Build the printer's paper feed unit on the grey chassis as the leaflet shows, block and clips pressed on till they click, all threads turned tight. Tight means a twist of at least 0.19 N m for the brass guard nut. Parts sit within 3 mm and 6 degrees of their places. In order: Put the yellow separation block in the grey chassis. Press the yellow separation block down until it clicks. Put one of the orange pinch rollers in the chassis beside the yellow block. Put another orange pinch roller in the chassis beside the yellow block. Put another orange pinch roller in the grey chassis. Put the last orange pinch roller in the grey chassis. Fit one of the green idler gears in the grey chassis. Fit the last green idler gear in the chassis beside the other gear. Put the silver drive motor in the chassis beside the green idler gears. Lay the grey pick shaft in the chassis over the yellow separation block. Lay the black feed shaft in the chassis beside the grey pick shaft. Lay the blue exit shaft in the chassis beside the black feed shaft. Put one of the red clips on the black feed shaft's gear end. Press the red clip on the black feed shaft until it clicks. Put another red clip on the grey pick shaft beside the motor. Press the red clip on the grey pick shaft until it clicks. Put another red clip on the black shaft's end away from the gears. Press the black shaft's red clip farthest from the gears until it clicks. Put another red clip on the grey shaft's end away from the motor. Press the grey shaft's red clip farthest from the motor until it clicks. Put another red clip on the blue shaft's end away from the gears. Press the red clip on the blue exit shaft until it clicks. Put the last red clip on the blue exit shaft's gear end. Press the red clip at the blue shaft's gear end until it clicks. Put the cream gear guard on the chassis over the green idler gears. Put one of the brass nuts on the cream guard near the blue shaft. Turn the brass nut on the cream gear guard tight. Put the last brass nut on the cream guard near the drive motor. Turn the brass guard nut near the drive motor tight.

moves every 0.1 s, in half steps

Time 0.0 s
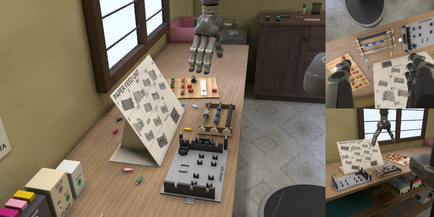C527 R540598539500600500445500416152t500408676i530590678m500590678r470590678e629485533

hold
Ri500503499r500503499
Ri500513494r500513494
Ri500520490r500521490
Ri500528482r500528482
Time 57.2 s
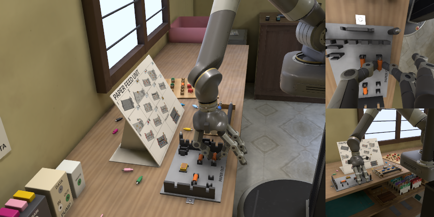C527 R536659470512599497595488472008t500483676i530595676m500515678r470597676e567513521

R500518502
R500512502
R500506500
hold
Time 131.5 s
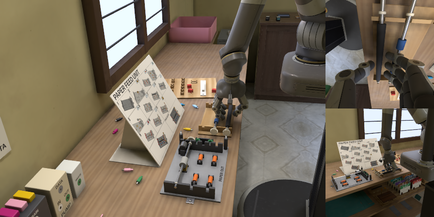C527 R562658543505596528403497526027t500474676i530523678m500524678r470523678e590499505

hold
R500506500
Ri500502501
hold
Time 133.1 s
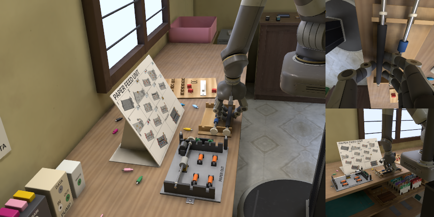C527 R562659542503596527403496526016t500479676i530517677m500518678r470517678e589500505

Ri500497501m500495500r500495500
Rt500499500i500502501m500500499r500498500
Rt500508497i500497498m500496498r500496498
Rt500517492i500492496m500491496r500492496
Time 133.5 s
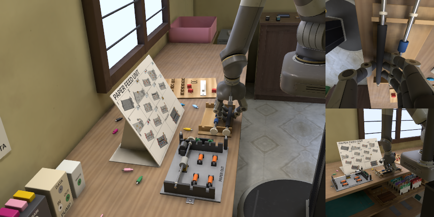C527 R562659542504596527403497526014t500480676i530515678m500517678r470515678e589500505

Rt500524489i500489495m500487495r500488495
hold
R500492500
R500482500
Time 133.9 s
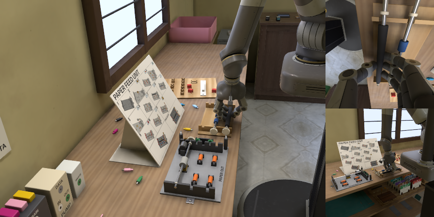C527 R562658542504596528403497525012t500482675i530514677m500517678r470514678e589500505

R500466500
R500454500i500490496r500490496
R502468500
hold
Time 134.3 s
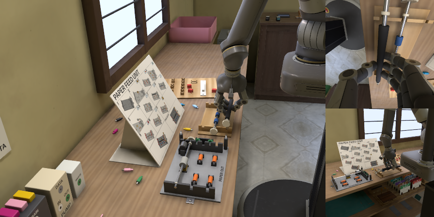C527 R562651542504596527403497526012t500482675i530514677m500517678r470514678e596495508

hold
hold
R491490480500480500500
R479482458500456500500
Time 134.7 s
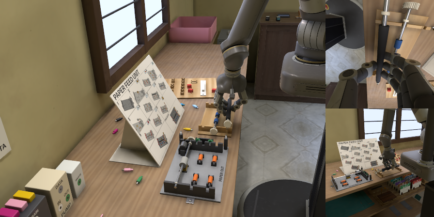C527 R560650539501596528401497515012t500482675i530514677m500517678r470514677e598494507

R472474440502436500500
R468472429502424500500
R467478425500420500500
R464484427500418500500
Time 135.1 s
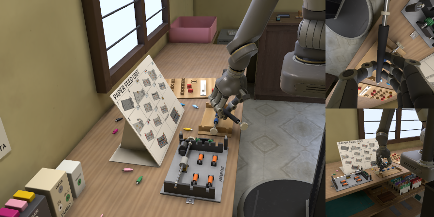C527 R553645524485596525410497457012t500482675i530514677m500517678r470514677e607491506

R462488426500418500500
R464492427500420500500
R464494427500420502500
R466496429500420502500
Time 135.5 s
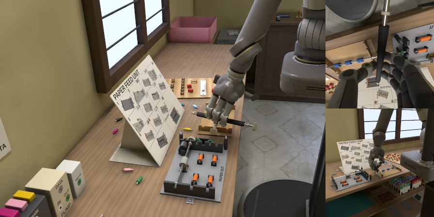C527 R544643507473596512453498412012t500482675i530514677m500517678r470514677e608490508

R466498431500422502500
R467498437498428502500
R468500441498432500500
R469502444498436500500e457508533
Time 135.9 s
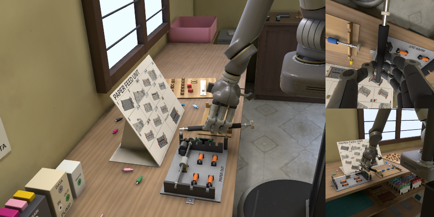C527 R537643492470595496507498400012t500482675i530514677m500517678r470514677e601490514

R471504446498438502500e456512533
R472506442498436502500e445518545
R469506446498438500500e440522552
R469506446498438500500e435528557
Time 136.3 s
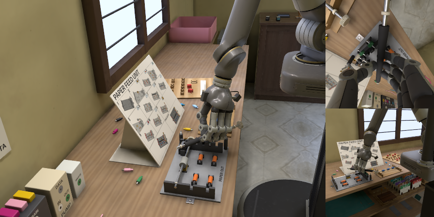C527 R530645479475595482552497415012t500482675i530514677m500517678r470514677e590494522

R469506446498436500500e429536565
R469506446498436500500
R466506441496430499500
R463510436496426499500
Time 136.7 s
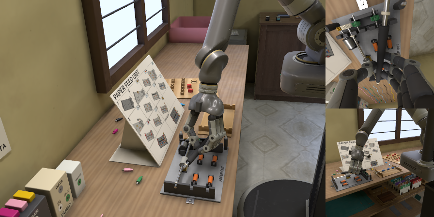C527 R525646467486595472585497447012t500482675i530514677m500517678r470514677e574504536

R470516450496442499500
R483524469498464500500
R495516485498482502500
hold
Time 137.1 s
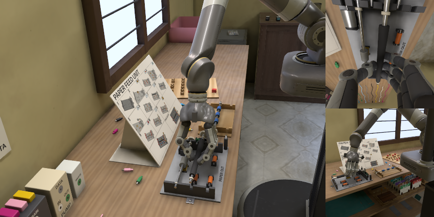C527 R520650459496595468597496476012t500482675i530514677m500517678r470514677e562517542

hold
hold
R500506500
R502512500
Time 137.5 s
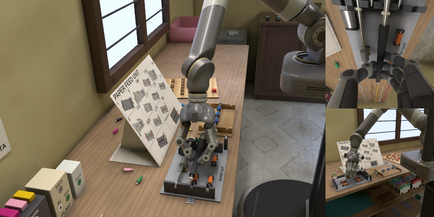C527 R520651459496594468597496476012t500482675i530514677m500517678r470514677e562517542

R502516500
R502518500
R500520500
R500520500
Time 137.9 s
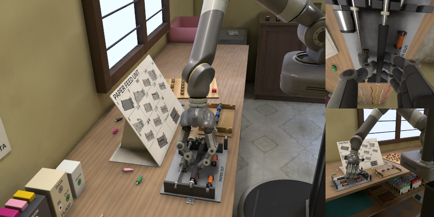C527 R520655459496594467597496476012t500482675i530515677m500517678r470514677e560519541

R500514500
R500512500
Rt500520491i500490496m500486495r500491497
hold
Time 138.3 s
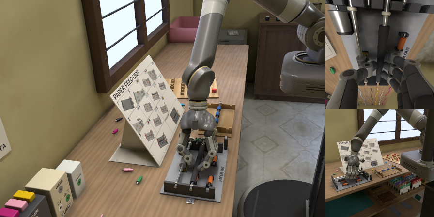C527 R520657459496594467597496476012t500482675i530514677m500517678r470513677e559521540

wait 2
R500500498t500510496i500495498m500493498r500496499
Rt500501500i500499500m500499500r500499500
Rt500498500i500502500m500501500r500501500
Rt500497500i500503500m500503500r500503500
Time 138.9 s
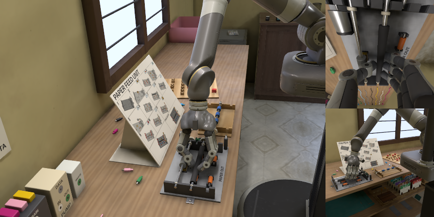C527 R520657459496594467597496476015t500480676i530515678m500518678r470514677e559520540

Rr500504500
Rr500503500
R500500502t500499500i500501500
Rm500501500
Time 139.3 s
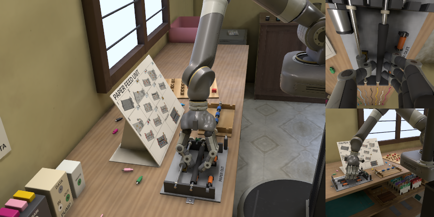C527 R520657459496594468597496476018t500479675i530518677m500520678r470517677e559520540

hold
Rt500499500
hold
Rt500498500
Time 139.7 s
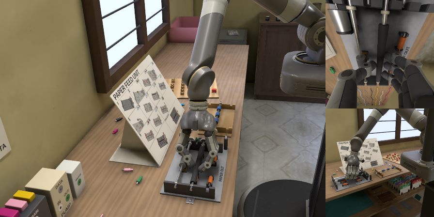C527 R520657459496595468597496476019t500479675i530518678m500521678r470517677e559520540

hold
R500490500t500498500
R500472500
R507454518502500500500t500501500i500501500r500502500
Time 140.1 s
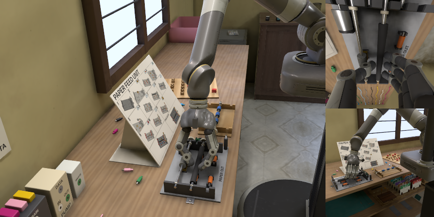C527 R520655459495595468597496476021t500477675i530519678m500521678r470517677e560519540

R518444548504500499500t500501500
R527452576509500497500i500502500r500503501
R534472595511500496500t500499501
R538486604511500496500r500502501
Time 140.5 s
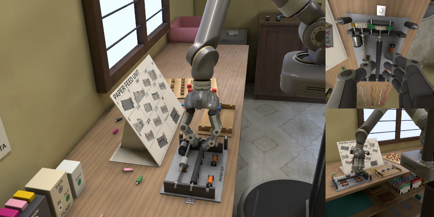C527 R526645475496596473597497475020t500478675i530520678m500521678r470520678e570508549

R539490609513500496500i500501500
R539492609513500494500e547466531
R538496606513500494500i500501500r500501500
R538500606513500496500
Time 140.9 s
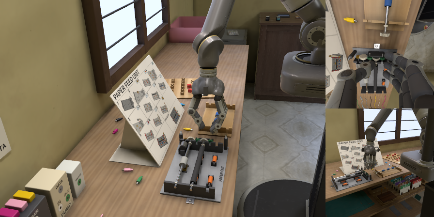C527 R533643496498598481597497475021t500477676i530521678m500521678r470521678e581501558

R539504609513500496500
R539506609513500494500
R538506606513500494500
R538508606513500496500
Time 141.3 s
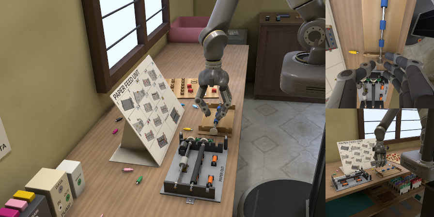C527 R543644523501600491597496475021t500477676i530521678m500521678r470521678e590496564

R537508608513500496500
R531512589511502496500
R520520556509502497500
R511520528
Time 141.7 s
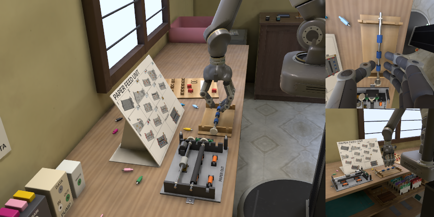C527 R549647541503600497596496474021t500477676i530521678m500521678r470521678e595495567

R503510509
hold
hold
R498510500t500498500i500502500m500502500r500502500
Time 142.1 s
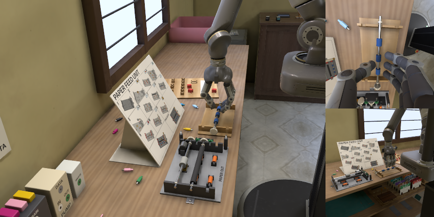C527 R550649544504600499596496474021t500477676i530521678m500521678r470521678e594495567

R500524502
R498534502m500502500
R498538500
R500532500
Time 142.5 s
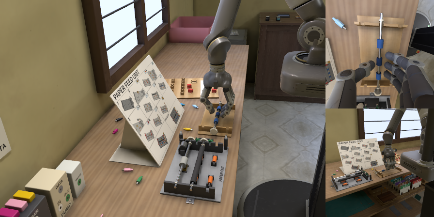C527 R550654544504600499596496474025t500475676i530523678m500523678r470523678e587499568

R500522500
R500510500
hold
hold
Rt500504500i500496500m500495500r500496500
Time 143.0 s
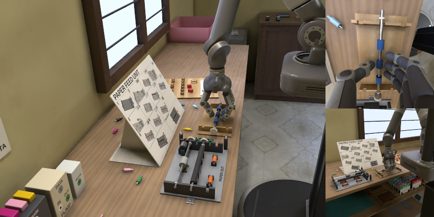C527 R550659544504600499596496474025t500475676i530523678m500523678r470523678e585501567

Rt500505500r500495500
Rt500505500i500496500m500494500r500495500
Rt500505500i500496500m500494500r500495500
Rt500505500i500496500m500494500r500495500
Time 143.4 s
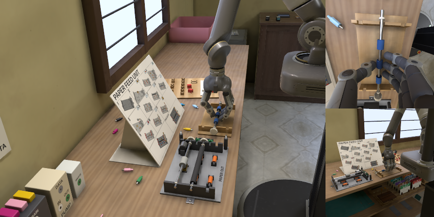C527 R550659544504600499596496474016t500479676i530519678m500518679r470518678e585501567

Rt500500499i500496500m500499499r500495500
Rt500499500i500496500m500500499r500495500
Ri500496500r500495500
Ri500496501r500495500
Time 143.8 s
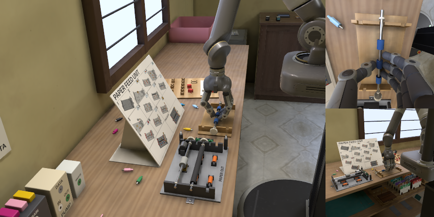C527 R550659544504600499596496474016t500479676i530514678m500518678r470513678e585501567

Ri500496501r500499500
R500500500500500498500i500495500r500500499
Rt500501499i500497499r500498499
Rt500510496i500495497m500495498r500493497
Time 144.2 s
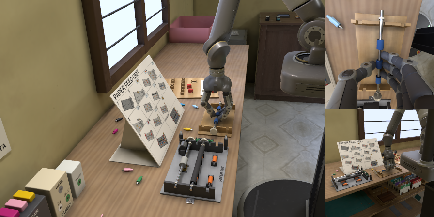C527 R550659544505600499596495474016t500478676i530511679m500518678r470512678e585501568

Rt500519492i500491496m500491497r500489496
R500498500t500525489i500488494m500487495r500486494
R500492500t500523490
R500482500i500488495
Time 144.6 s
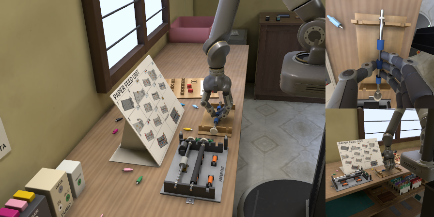C527 R550658544505600499596495474012t500481675i530511678m500516678r470511678e585501568

R502466500
R502456500
R500470500
R500490500
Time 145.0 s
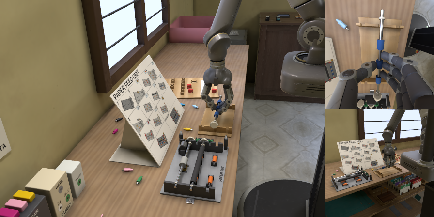C527 R550650544504600499596496474012t500481675i530511678m500516678r470511678e592496568

hold
hold
R495492481500520500500
R489484457500544500500
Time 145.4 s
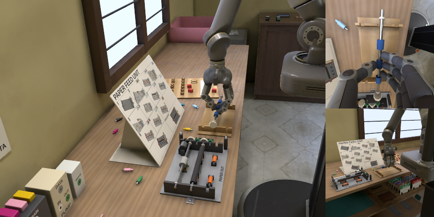C527 R550650542504600499594495467012t500481675i530511678m500516678r470511678e592496566

R487480439500562500500
R486476428500574502500
R485478424500580502500
R483482424500582500500
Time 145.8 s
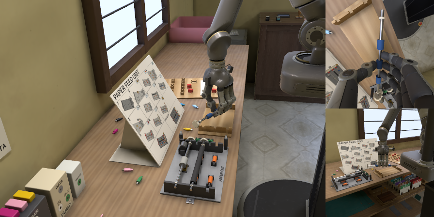C527 R547645527502600497564496423012t500481675i530511678m500516678r470511678e592493555

R485490424498582500500
R485492424498580500500
R485492424500580500500
R485494424500582500500
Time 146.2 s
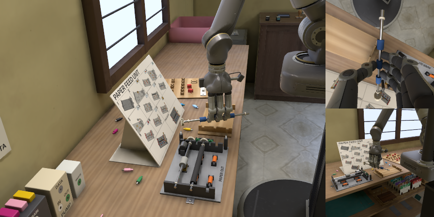C527 R543643512501600496514496401012t500481675i530511678m500516678r470511678e590493542

R484498422500582502500
R486500422500580502500
R485502424500580500500
R485504424500582500500
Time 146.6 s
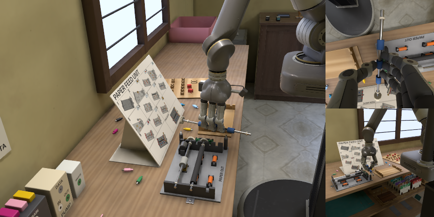C527 R539643492498600497446497416012t500481675i530511678m500516678r470511678e588494528

R485506424500582502500e501512427
R486504422500580502500e503514425
R486506422500580500500e503520427
R485508424500582502500e505524430
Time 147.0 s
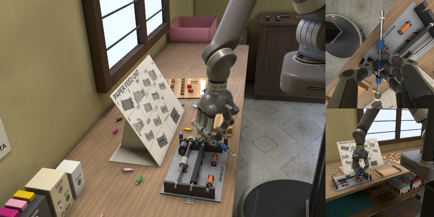C527 R536645475497600499407497465012t500481675i530511678m500516678r470511678e588498512

R485508424500582502500e504526432
R487510427498576500500e504528434
R490518445498556502500e499528447
R494522468500534502500
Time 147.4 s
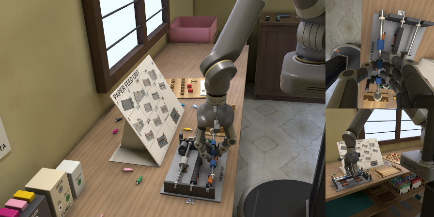C527 R533647461497600501401497515012t500481675i530511678m500516678r470511678e588505497

R498514489500516502500
hold
hold
R500498500
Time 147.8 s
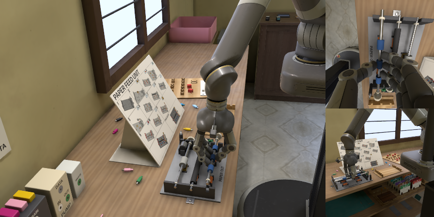C527 R533650458496600501404496526012t500481675i530511678m500516678r470511678e588506495

hold
R500504500
R500510502
R500516502
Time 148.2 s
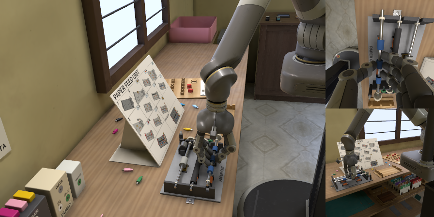C527 R532651458496600501404496526012t500481675i530511678m500516678r470511678e587507495

R500520500
R500522500
R500520500
R500514500
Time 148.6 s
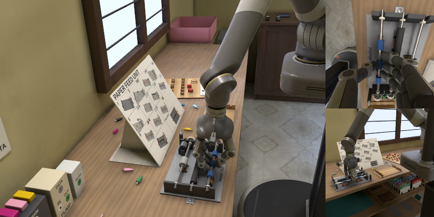C527 R532656458496600501404496526012t500481675i530511678m500516678r470511678e585509493

R502510502
hold
R500500500
hold
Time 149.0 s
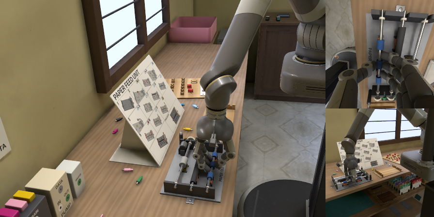C527 R532657458496600501404496526012t500481675i530511678m500516678r470511678e585510493

R500500500
Rt500516493i500490495m500490496r500490496
Rt500506498i500497499m500497499r500497499
Rt500499500i500501500m500501500r500501500
Rt500498500i500502500m500502500r500502500
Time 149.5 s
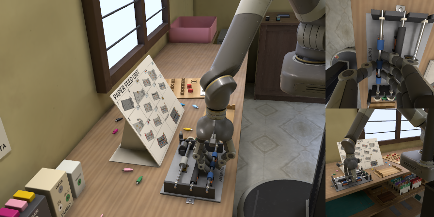C527 R532657458496600501404496526014t500480675i530512678m500517678r470512678e585510493

Rt500497500i500503500m500503500r500503500
Rt500496500i500504500m500504500r500504500
hold
Rt500498500i500506500m500501500r500507500
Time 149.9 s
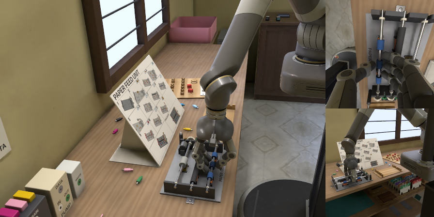C527 R532657458496600501404496526021t500476676i530516678m500521678r470516678e585510493

Rt500501500i500506500
Rt500501500m500500501
Rm500501500
hold
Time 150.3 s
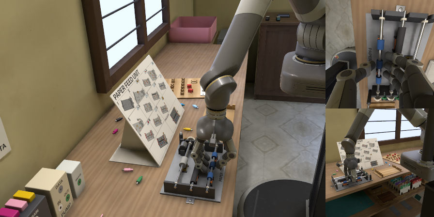C527 R532657458496600501404496526021t500477676i530521678m500521678r470521678e585510493

hold
R500482500
R500462500
R502444500
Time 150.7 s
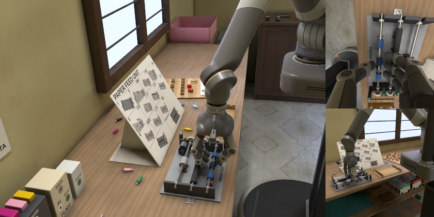C527 R532653458496600501404496526022t500477676i530522678m500522678r470521678e587508494

R502438500
R500448500
R500464502
R498482500
